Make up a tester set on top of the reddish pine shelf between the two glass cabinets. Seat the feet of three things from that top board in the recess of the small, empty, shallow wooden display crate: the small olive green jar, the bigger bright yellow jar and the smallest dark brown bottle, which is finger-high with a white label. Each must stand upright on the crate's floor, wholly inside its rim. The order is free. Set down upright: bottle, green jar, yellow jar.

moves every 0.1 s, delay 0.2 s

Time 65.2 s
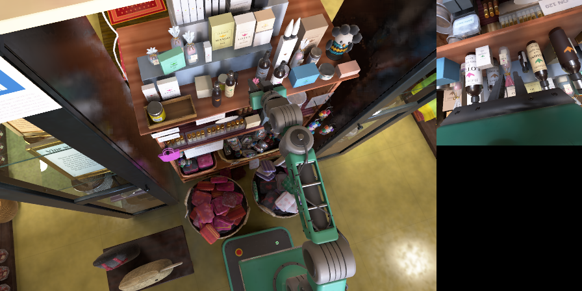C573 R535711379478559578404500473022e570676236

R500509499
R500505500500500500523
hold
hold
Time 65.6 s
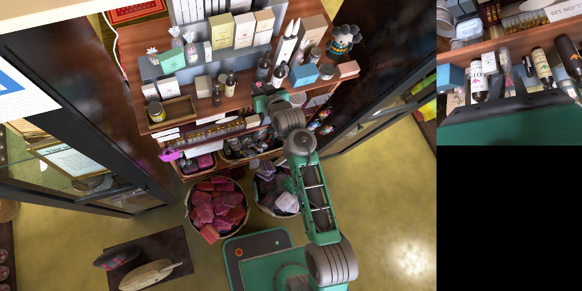C573 R538715378478559578404500473022e571676234

hold
hold
hold
hold
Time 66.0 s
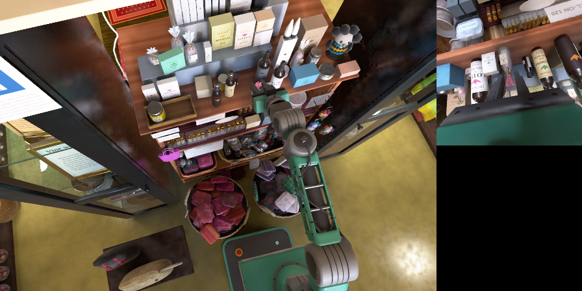C573 R538715378478559578404500473031e571676234

hold
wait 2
R501493496
R502485491
R501474484
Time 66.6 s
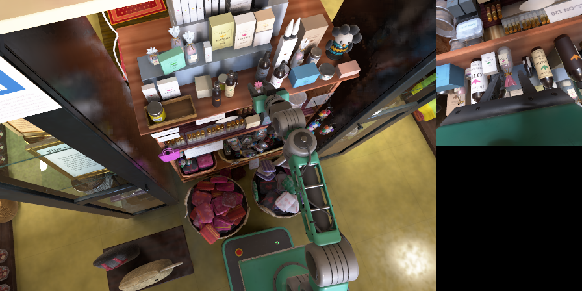C573 R538715378478559578404500473045e571676234

R496469482500499500500
R481468486500497500500
R467471492499496500500
R457474497499496499500
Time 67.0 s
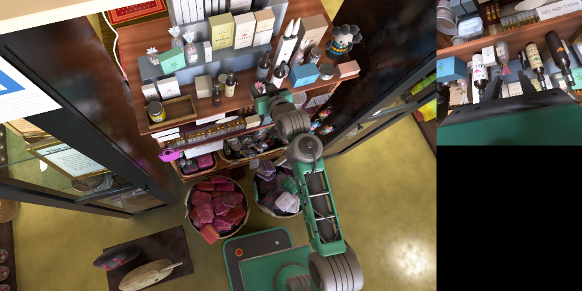C573 R535703372477558578404500472045e571673229

R456476499500497500500
R464482499500497500500
R476488500
R489494501
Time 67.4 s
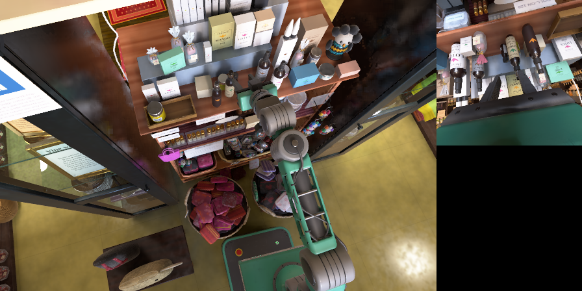C573 R520694371474559576405500468045e568674232

R496498500
hold
hold
hold
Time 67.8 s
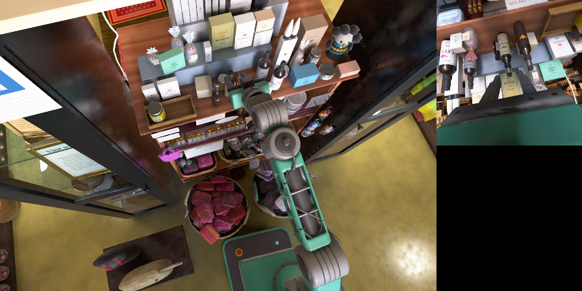C573 R516692371473559576406500467045e565675235

R499503505
R497507510
R494513516
R493515518
R494513516
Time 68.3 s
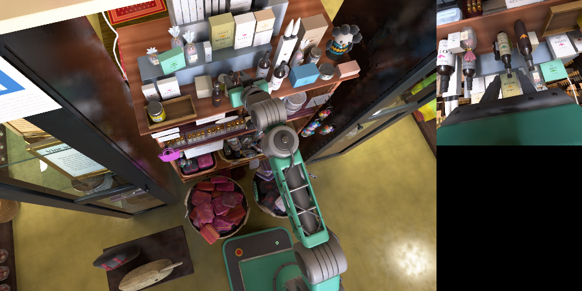C573 R515694374473559576406500467045e564676237

R496509512501500500460
R498505507501500500460
R499501503501500500460
R499500501
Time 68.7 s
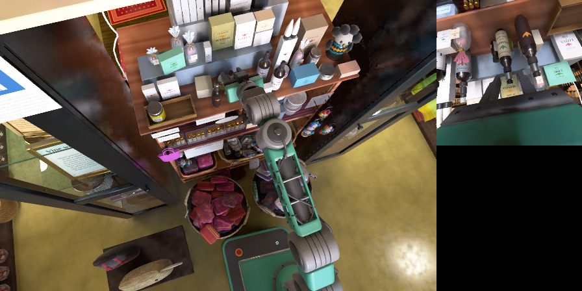C573 R513699380473559576406500467045e562680243

R500500500500500500464
hold
hold
R500500500
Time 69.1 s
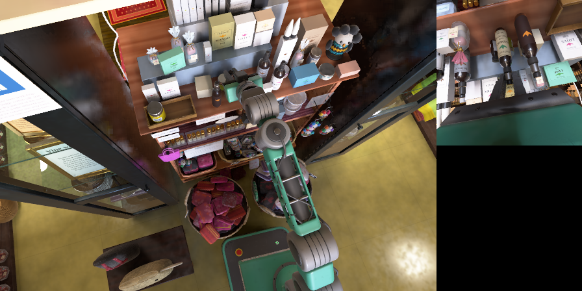C573 R513699380473559576406500467018e562680243

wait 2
R500496500
R500493500
R500490500
R500490500
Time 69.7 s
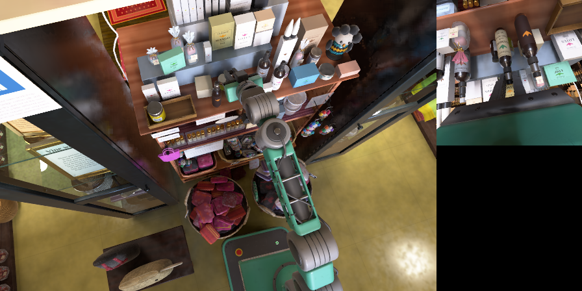C573 R513698380473559576406500467018e562680243

hold
R500497500
hold
hold
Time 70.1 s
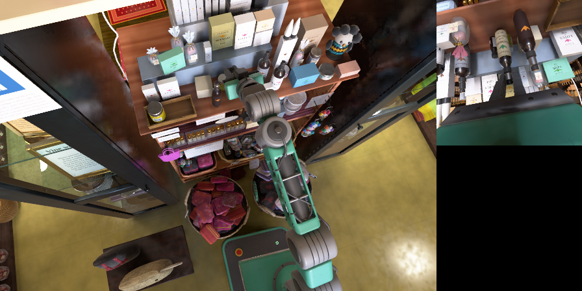C573 R512695380473559576406500467018e562681244

hold
R504498494
R507497488
R510499483
R510504483
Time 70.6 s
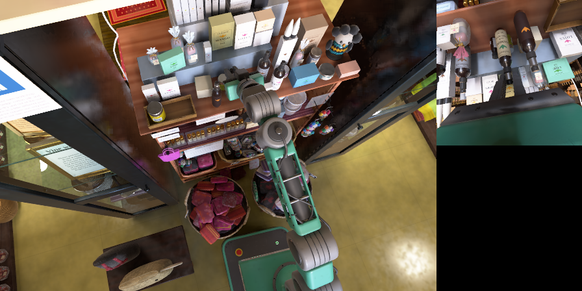C573 R513695379473559576406500467018e562680243

R507510489
R503511495
R501509499
R500504500500500500520
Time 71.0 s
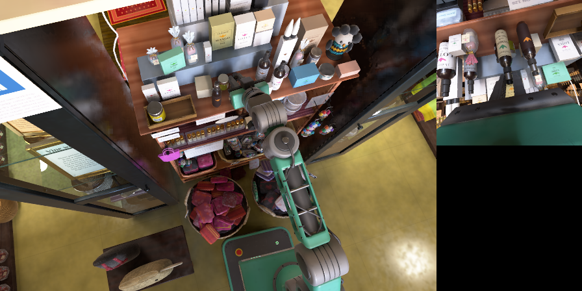C573 R517697373473559577406500467018e565676236

R500501500
hold
hold
hold
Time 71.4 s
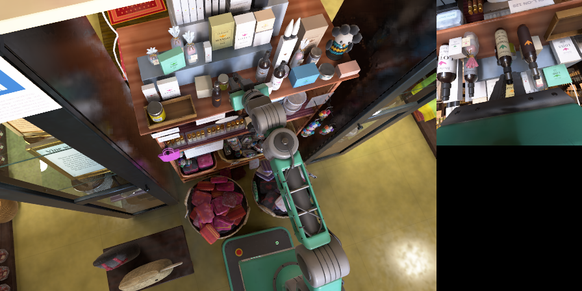C573 R517699373473558577406500467018e565676235

hold
hold
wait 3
R502500494500497500500
R505500488500494500500
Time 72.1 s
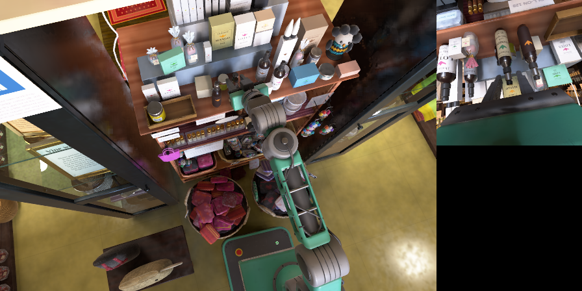C573 R517699373473559576406500467038e565676235

R512499480501490501500
R518501478501486501494
R526504485501483501500
R532507496502482501500
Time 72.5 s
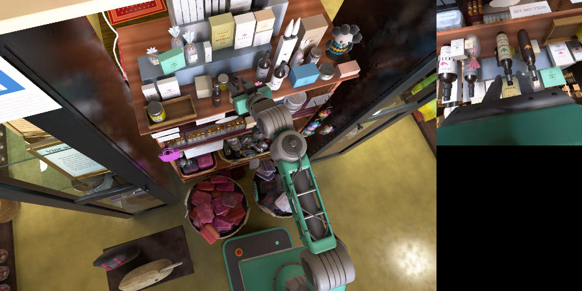C573 R518699369467558575408500460038e569674231

R529509511502482502500
R521509521502482503500
R508513528501486502500
R497517530501490502500
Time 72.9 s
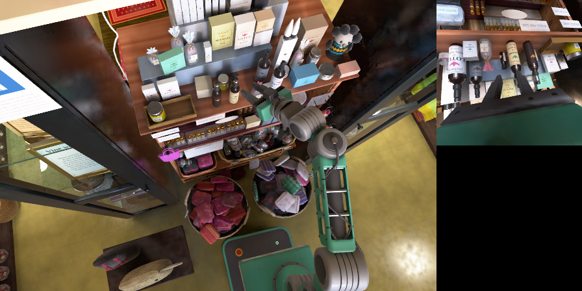C573 R529701366450555567420501440032e576674233

R485518527501494501500
R480519524
R481516518
R486510512
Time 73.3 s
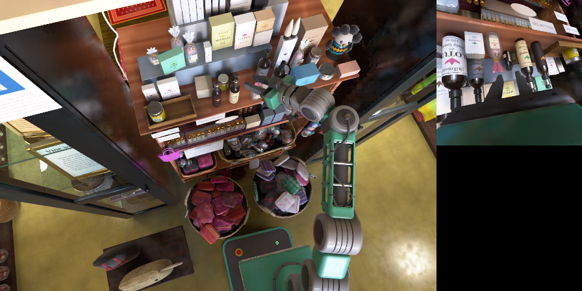C573 R529707378439553559430500428032e580685252

R494505506
hold
hold
hold
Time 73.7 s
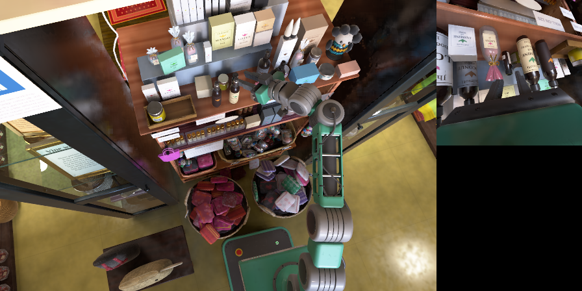C573 R524712383439553559431500428032e578689257

R500500501
hold
hold
R497503502
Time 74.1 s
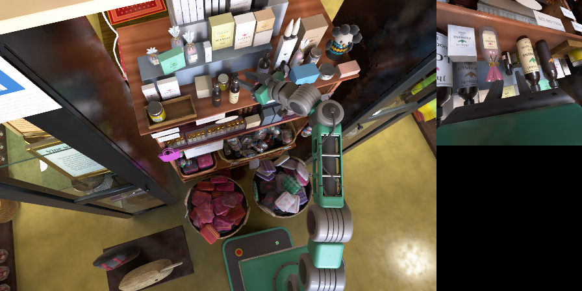C573 R524712383439553559431500428032e578689257

R494506506
R490509510
R489510511
R489508509
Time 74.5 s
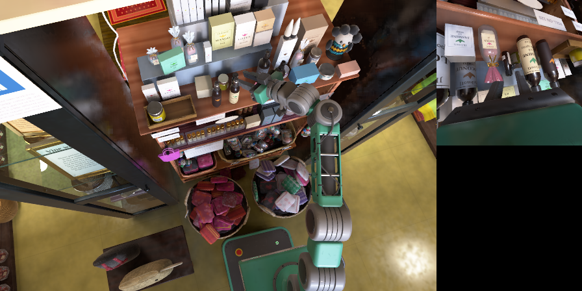C573 R522713384439553559431500428032e577690259

R492506507500500500468
R495503505
hold
R499500501
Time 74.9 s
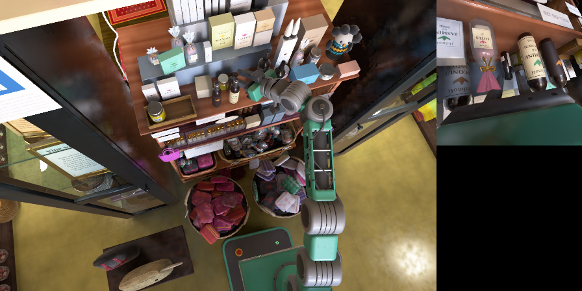C573 R518716388439553559431500428032e575694263

R500500500
hold
hold
hold
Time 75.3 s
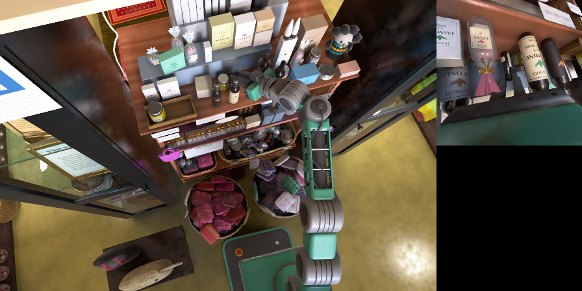C573 R518717389439553559431500428017e575695263

hold
R500495500
R500490500
R500487500
R501488500
R500493500
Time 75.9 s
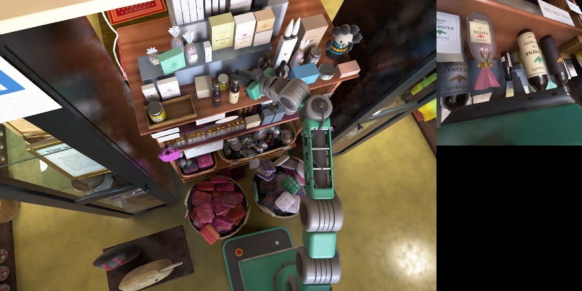C573 R518714389439553559430500428017e575695264

hold
hold
hold
hold
R503493500500502500500
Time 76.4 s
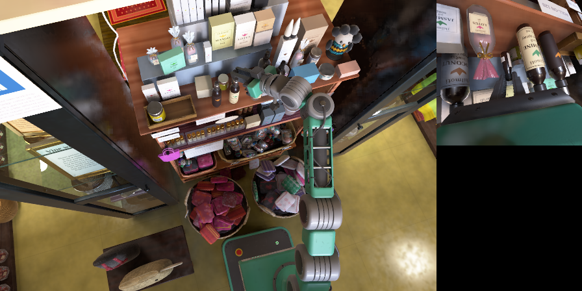C573 R518712389439553559431500428017e575697265

R507484501500505500500
R511472501501509500500
R512464501501511500500
R503462497500511500500
R490467493500509500500
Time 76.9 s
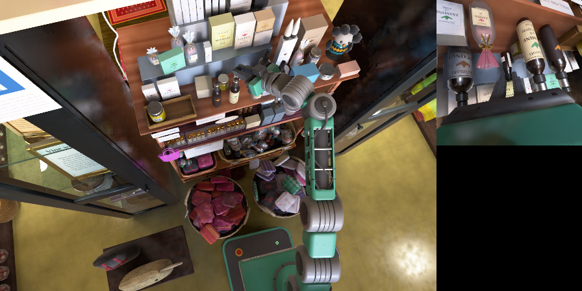C573 R520707389443553563426500433017e575694263

R472475488
R460483482
R452489480
R450492479
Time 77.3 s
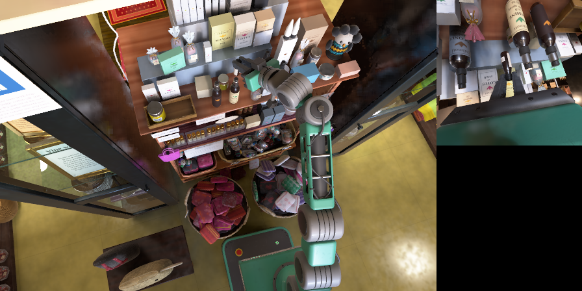C573 R517693387450553569419500442017e571688257

R450499479
R450505479
R452514480500501500500
R453519481500503500500
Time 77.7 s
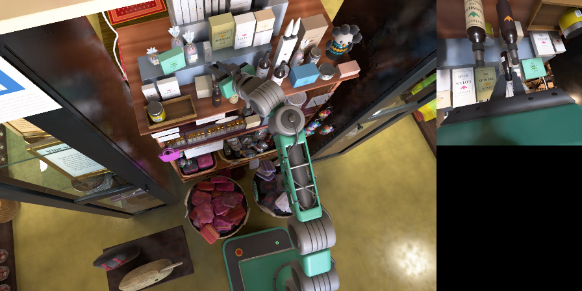C573 R497690379451553569419500442017e563684251

R455523482500504500500
R456525482500504500500
R458527482500503500500
R461526484500503500500
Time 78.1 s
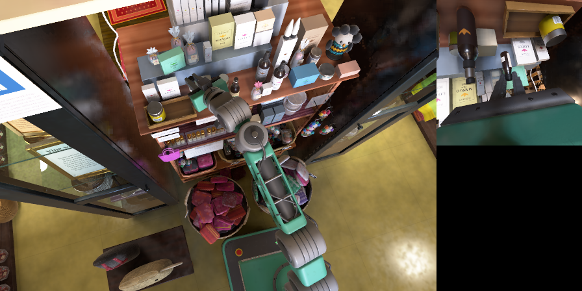C573 R478697371453553571417500444017e555683244

R471527488
R482527493500502500500
R493523497
R499517499
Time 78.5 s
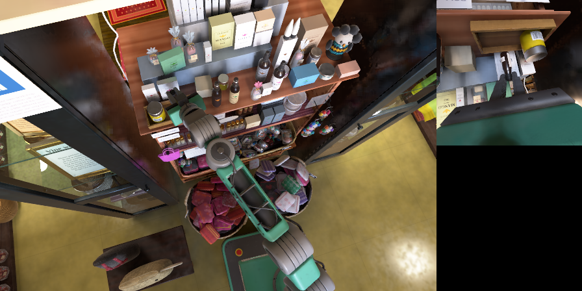C573 R462708365456553572415500448017e547685242

R500508500
R501504500500500500517
hold
hold
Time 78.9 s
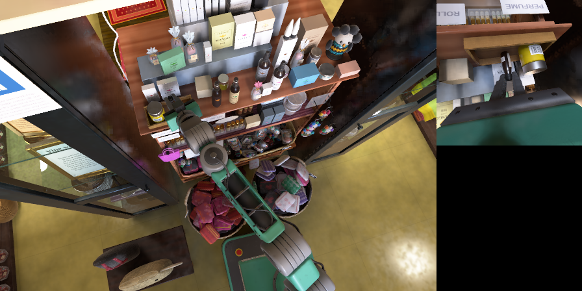C573 R460715364456553573414500449017e546685241

R500501500
hold
hold
R500499500
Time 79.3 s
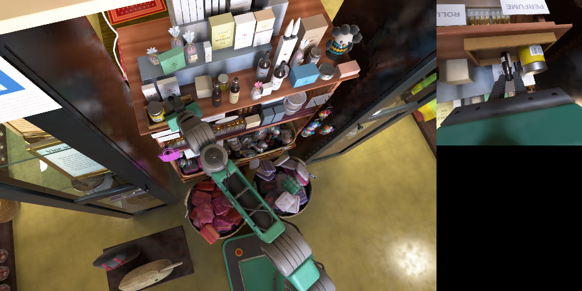C573 R460716364456553573414500449026e546685241

hold
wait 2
R503496495
R507492489501500501500
R516489483503500502500
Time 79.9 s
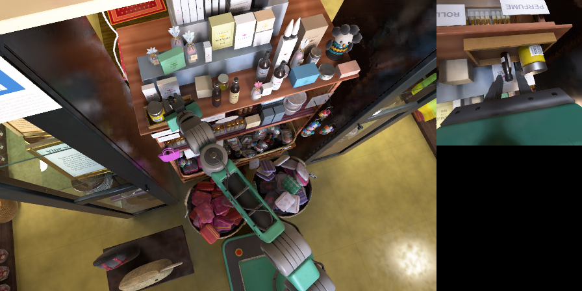C573 R460716364456553573414500449034e547685240

R526491481504500502516
R539497485506500503500
R547504491508500505500
R552509494509500506500
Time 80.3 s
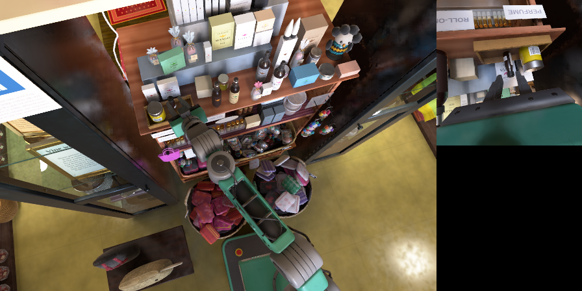C573 R466712358455549575414500449034e553679233

R553509495509500506500
R554509497509500505500
R554508500509500505500
R553508506509500505500
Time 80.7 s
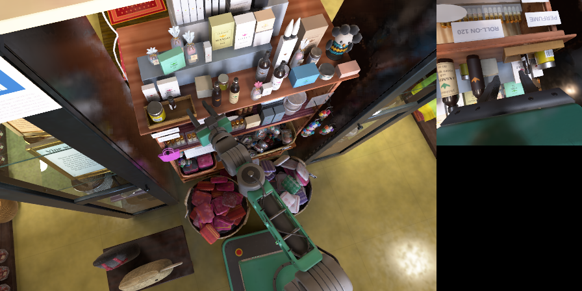C573 R489715355452534581414500449050e568674219

R551507512509500506500
R547506519509500506500
R541505524508500505500
R525505527506500504500
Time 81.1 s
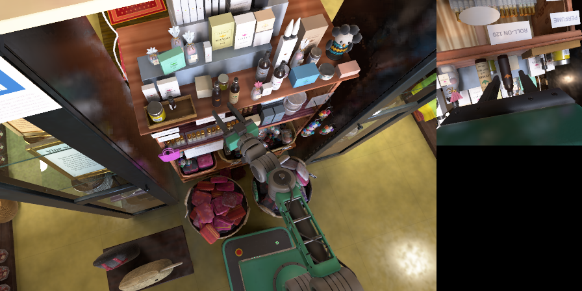C573 R508718356450522584414500449050e573674217

R509504529504500502500
R492504532502500501500
R483504533
R483504527
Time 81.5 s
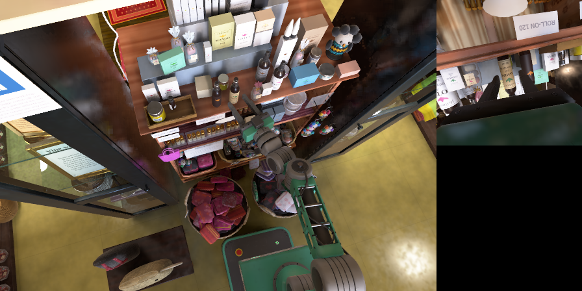C573 R519719367449511585414500448050e574677226

R488502519
R493500509
hold
hold
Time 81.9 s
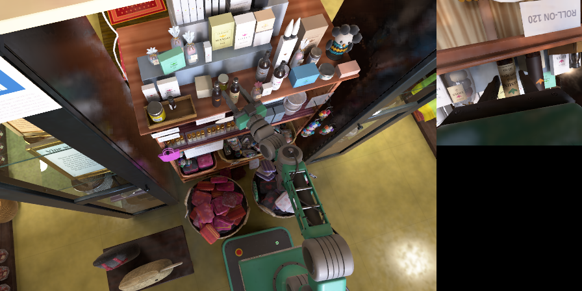C573 R513721378449510585414500448050e570681237

hold
hold
R497500506
R493501512
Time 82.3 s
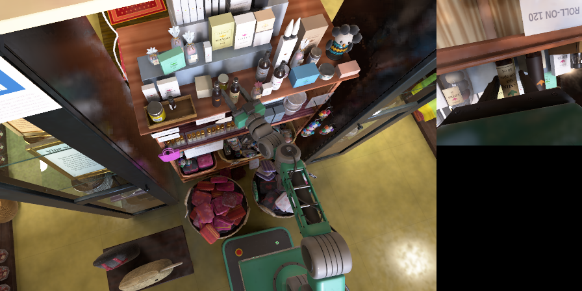C573 R513721379449511585414500449050e570681237

R489503518501500501500
R487503519
R489502517
R492501513501500500460
